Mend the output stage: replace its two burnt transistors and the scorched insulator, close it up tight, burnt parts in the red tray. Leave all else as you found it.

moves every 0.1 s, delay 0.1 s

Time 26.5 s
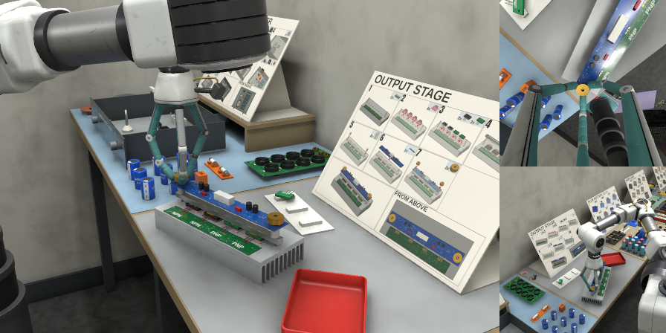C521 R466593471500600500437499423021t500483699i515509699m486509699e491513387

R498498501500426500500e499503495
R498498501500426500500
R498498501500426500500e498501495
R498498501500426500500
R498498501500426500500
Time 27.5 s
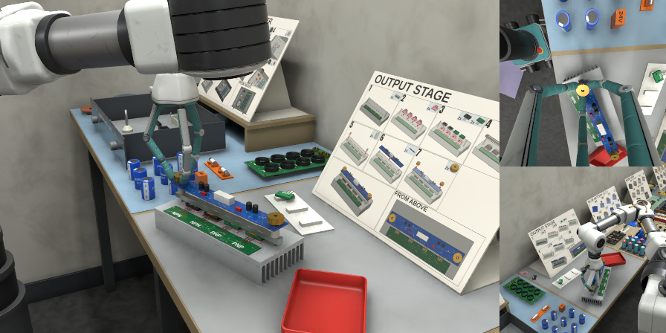C521 R466593471500600500600500510021t500484699i515507699m485509699e492515387

R498499500500427500500
R498499500500434500500t500509498i489494496m512494496e497502494
R499498500500475500500t500503499i497497499m504498499
R499498501500523500500t500499500i501500500m500501500
R499499501500558500500t500499500i501500500m499501500
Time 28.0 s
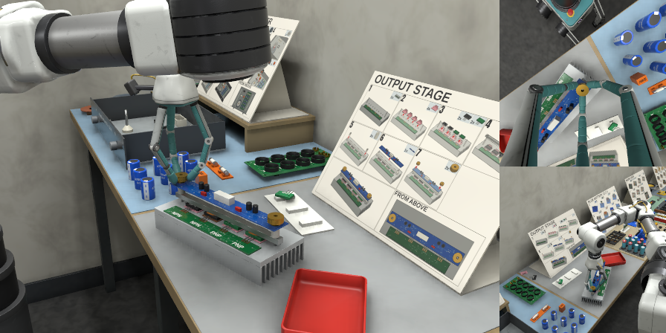C521 R466593471500600500562499578022t500483699i515507699m484509699e492515387

R499499501500571500500t500498500i501501500m498500500e499500497
R498499500500573500500t500498500i502502500m498500500
R498499500500574500500m498500500
R498498500500574500500t500498500i502502500e498498496
R499499500500574500500i501502500
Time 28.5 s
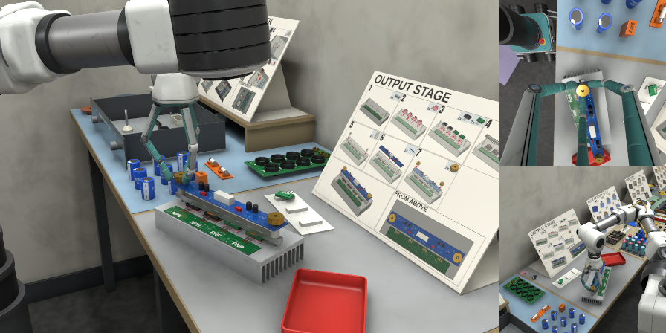C521 R466593471500600500599500485029t500479700i518509700m481510699e492514387

R499499500500574500500m500501500
R499499500500574500500e498500496
R499499500500574500500
R499499501500574500500
R498498501500573500500e498499498
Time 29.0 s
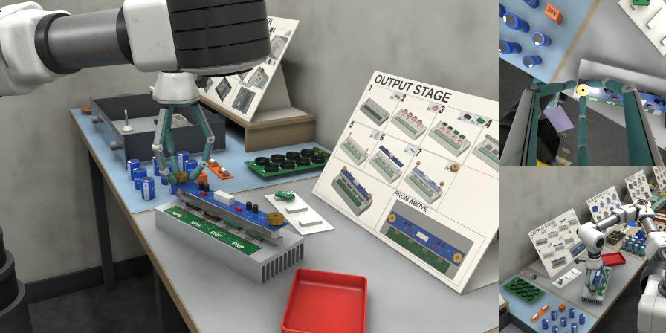C521 R466593471499600500529500404031t500478700i519510700m481511700e491514387

R498499500500573500500
R498499500500574500500e497496496
R499500500500574500500
R499499500499574500500
R498499500499574500500e499499497
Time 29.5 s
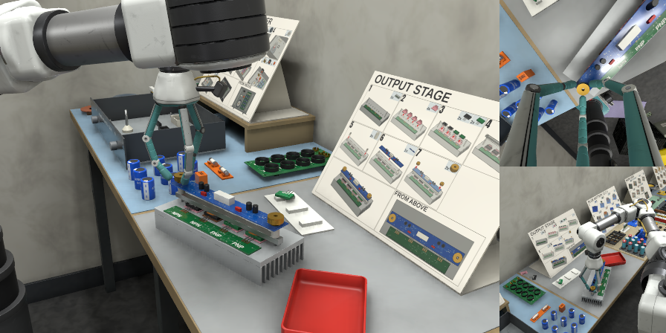C521 R466593471499600501427500432031t500478700i519511700m481511700e491512386

R499499500500574500500
R499498501500574499500
R499498500500574500500e499499496
R498499501500573500500t500503500i497499500m502499500
R498499501500573500500t500505500i495498500m504497500e498498496
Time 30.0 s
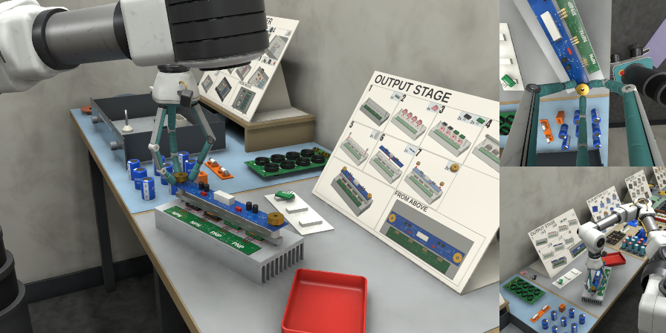C521 R466593471500600501407500537031t500478700i519511700m481511700e491511386

R498499500500569500500t500505500m504497500
R498499500500549500500t500500499i496497500m504498500
R498499500500526500500t500502499i498499499m502499499
Rt500507498i492496497m507496497
Rt500513497i487494495m512492495
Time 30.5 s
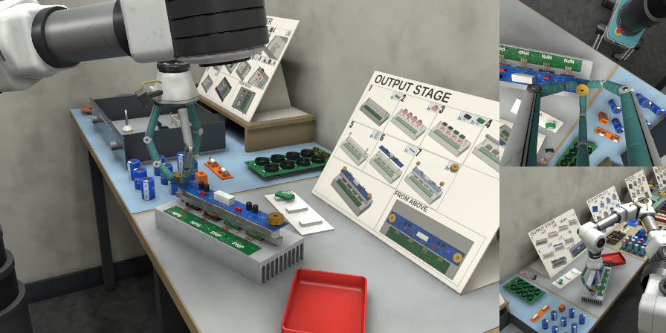C521 R466593471500600501458500591024t500481699i515508700m485509700e491511386

Rt500510497i489494496m510492496
R499499501500495500500i489494496
R499499501500475500500
R499498501500451500500
R499498501500434500500e499501496
